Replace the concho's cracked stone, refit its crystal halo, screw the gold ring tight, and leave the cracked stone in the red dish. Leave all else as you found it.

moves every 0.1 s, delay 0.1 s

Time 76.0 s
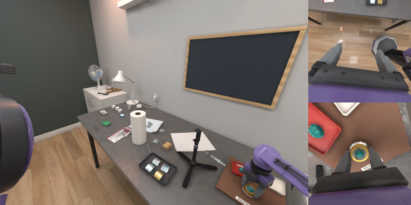C521 R615649349500600500527500404049e622593265 L404549323527592527565503424094e461517268

R500505500500566500500e501494499
R500505500500566501500e501494500
R500504500500566501500e501494500
R500504500500566500500e500495501
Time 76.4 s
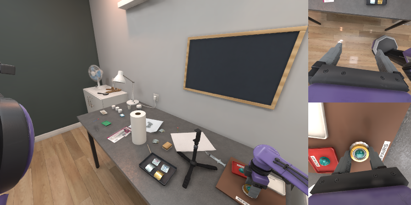C521 R615649349500600500451500413049e622590265 L404549323527592527565503424094e461517268

R500504500500566500500e500496501
R500504500500565500500
R500504500500565500500
R500504500500566500500
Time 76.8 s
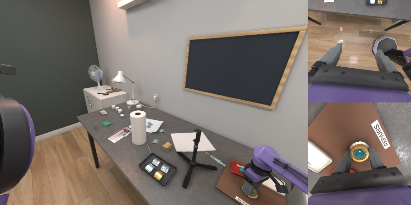C521 R615650349500600500403500474049e622589266 L404550323527592527565503424094e461517268

R500504500500566500500e500495501
R500504500500566500500e500495501
R500504500500566500500e500496500
R500504500500566500500e500494500
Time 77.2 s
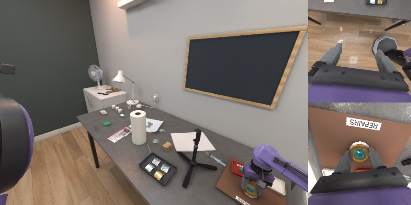C521 R615649349500600500414500550049e622585266 L404549323527592527565503424094e461517268

R500504500500565500500e500494501
R500504500500565500500e498493501
R500504500500562500500e499494501
R500502500500544500500
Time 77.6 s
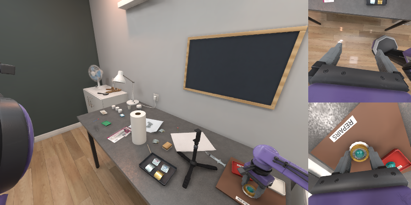C521 R615649349500600500475500597049e622583266 L404549323527592527565503424094e461517268

R500500500500523500500
hold
R500499500
hold
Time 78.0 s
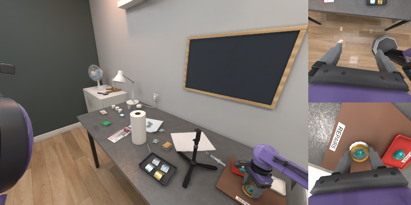C521 R614649348500600500503500600049e622581266 L404549323527592527565503424094e460517268

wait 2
R500500500500497500511
R500500500500490500500
R500500499500472500500
R500500499500454500500e502506499
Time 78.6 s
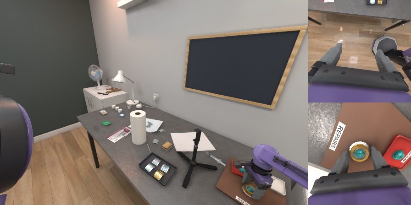C521 R615649349500600500500500600060e622581266 L404549323527592527565503424094e460517268

R500500500500442500500
R500500500500437500500e499509500
R500500500500436500500
R500500500500436500500e500509500
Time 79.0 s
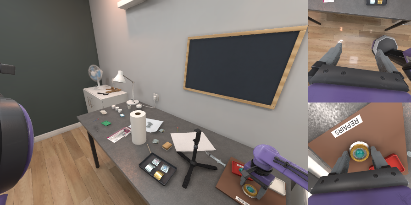C521 R615649348500600500442500581060e622583266 L404549323527592527565503424094e460517268

R500500500500436500500
R500500500500436500500e500509500
R500500500500436500500
R500500500500436500500
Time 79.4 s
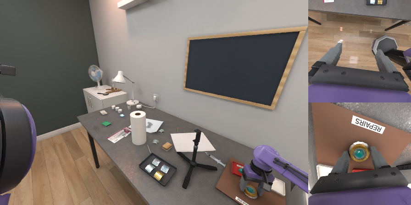C521 R615650348500600500401500517060e622587265 L404550323527592527565503424094e461517268

R500500500500435500500e500506499
R500500500500435500500
R500500500500436500500e499509501
R500500500500436500500
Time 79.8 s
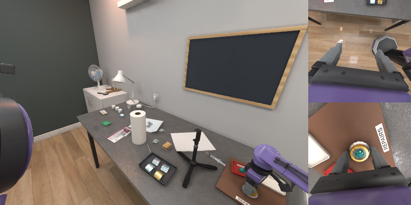C521 R615649348500600500419500442060e622588265 L404549323527592527565503424094e460517268

R500500499500436500500e499510500
R500500500500436499500
R500500500500436500500
R500500500500436500500e499507500
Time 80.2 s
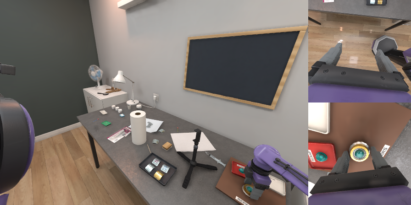C521 R615650348500600500483500402060e622591265 L404550323527592527565503424094e461517268

R500500500500436500500
R500500500500436500500
R500500500500435500500e499507499
R500500500500435500500
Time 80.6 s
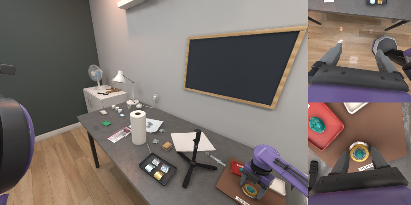C521 R615649348500600500557500418060e622593265 L404549323527592527565503424094e460517268

R500500500500436500500
R500500500500436500500e499507499
R500500500500436500500
R500500500500439501500
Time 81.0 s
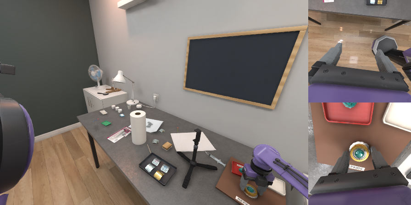C521 R615649349500600500598500482060e621595265 L404549323527592527565503424094e460517268

R501499500500457500500e499505499
hold
R500501499500494500500
hold
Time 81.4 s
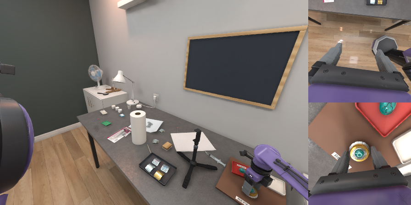C521 R615649348500600500593500538060e621597265 L404549323527592527565503424094e460517268

hold
R500500500500500500460
R500500500500500500460
R500500500500500500460
